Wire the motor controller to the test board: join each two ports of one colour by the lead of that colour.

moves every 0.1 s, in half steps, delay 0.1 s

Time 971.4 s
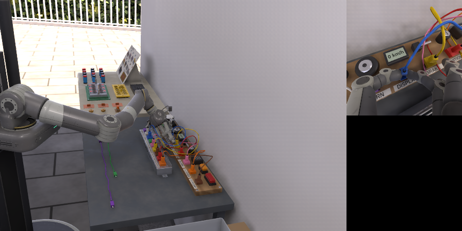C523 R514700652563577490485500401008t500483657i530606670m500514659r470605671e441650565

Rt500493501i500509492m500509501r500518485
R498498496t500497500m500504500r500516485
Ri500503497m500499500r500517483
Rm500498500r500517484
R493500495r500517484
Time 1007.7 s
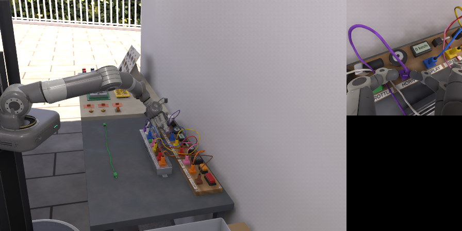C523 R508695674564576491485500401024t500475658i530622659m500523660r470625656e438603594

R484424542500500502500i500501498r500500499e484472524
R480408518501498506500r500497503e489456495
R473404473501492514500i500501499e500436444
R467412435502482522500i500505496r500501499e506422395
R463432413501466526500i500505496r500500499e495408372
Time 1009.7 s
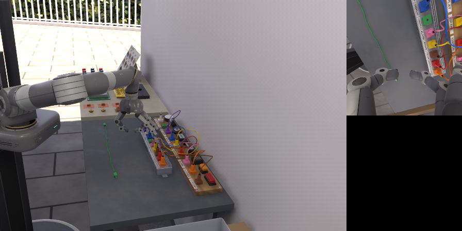C523 R462670596501600501600499496024t500475658i530624658m500523660r470625657e422587509

R455558408498446500500e447576413
R457564414498456502500e444576423
R464566425498470502500e448570439
R472568439498486500500e455562456
R480562458e467550469
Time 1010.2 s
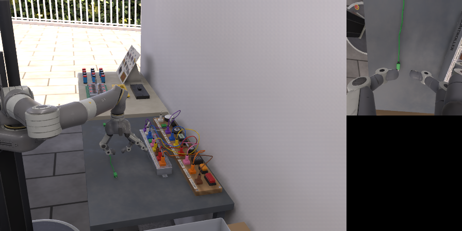C523 R451687572501600501593499537024t500475658i530624658m500523660r470625657e406609485

R487552475e480540482
R494540484
R497532492
R498520498
hold
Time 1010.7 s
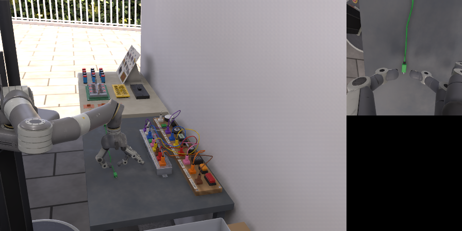C523 R448700567501600500593499537024t500475658i530624658m500523660r470625657e401619480

hold
hold
hold
R502512500500502500500
R504526498500504502500
R504534500500504502500
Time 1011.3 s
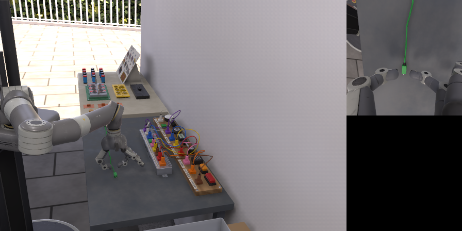C523 R448702567500600500593500536024t500475658i530624658m500523660r470625657e401620480

R502536502500504500500e502532502
R502530500e500532502
R500522498
R500518500
R500514500
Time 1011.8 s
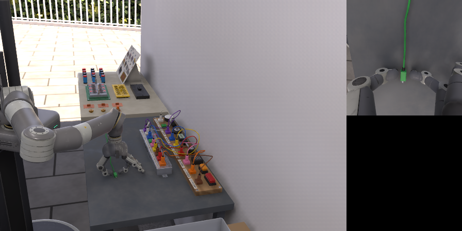C523 R449710566500600500594500534024t500475658i530624658m500523660r470625657e401627481

R500508500
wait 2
Rt500504501i500501499m500496501
hold
Rm500496501
Rt500504500m500495500
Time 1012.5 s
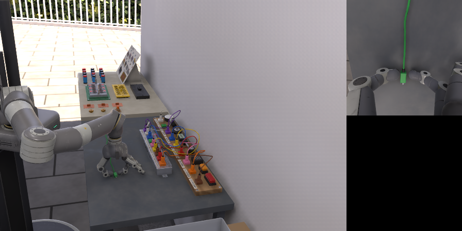C523 R449711566500600500594500534019t500477658i530623659m500520660r470625657e401628481

Rm500495500
Rt500503500m500495500
Rt500503500m500495500
Rt500500499m500499499r500499501
Rt500501499i500499501m500496498r500494505
Rt500503498i500494505m500494496r500493506
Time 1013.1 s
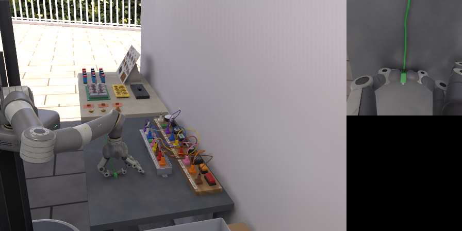C523 R449711566500600500594500534011t500481657i530623659m500515660r470624657e401628481

Ri500491507m500494497r500492506
Rt500504499i500491507m500493498r500492506
Rr500492506
Rt500504499i500492506r500492506
R496500498
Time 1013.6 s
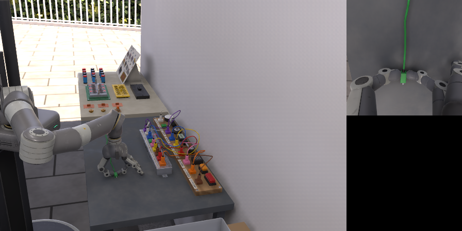C523 R449711567501600501594498534009t500481657i530618663m500514660r470617663e401628481

R496494498t500505498i500492506m500493496r500492505
R498488500i500492506r500492505
R500484500i500492505r500492505
R500476500r500492505e502484500
R500466502r500492505e502478500
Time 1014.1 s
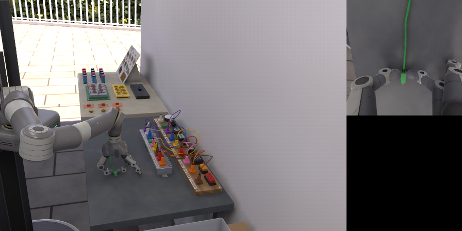C523 R449708566501600500594499534009t500481657i530608670m500514660r470608669e401626480

R500464502i500495503m500492496r500492505
R500470500i500494504r500491504
R500480500
hold
R500498500i500501499r500498501
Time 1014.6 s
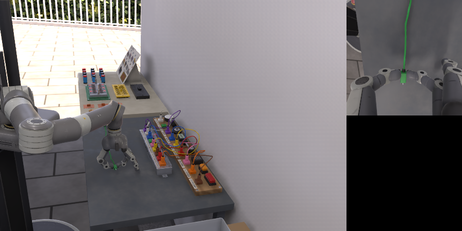C523 R449700567500600500594500534009t500481657i530601674m500514660r470595675e401619481

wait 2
Ri500499500
Ri500497501
R502502498
Ri500496502
Ri500496502
